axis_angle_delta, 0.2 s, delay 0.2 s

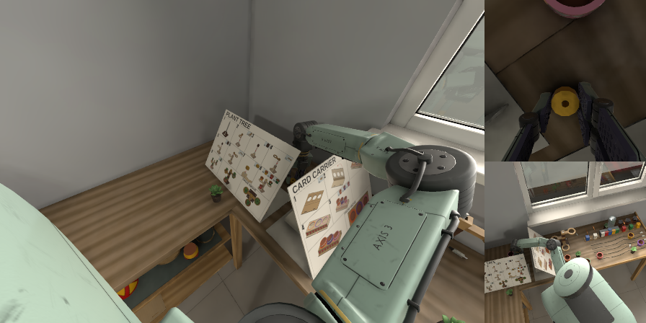R 801 132 31, 0 0 -100, 63 -78 0, 30. Base. Camera 228 45 573, 66 41 -64, 53 -85 0

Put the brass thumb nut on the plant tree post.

position: 0.0 0.1 7.9; rotation: 0.42 -0.29 0.86 0.2; gripper: 2.0
base: 0.0 0.0 0.0
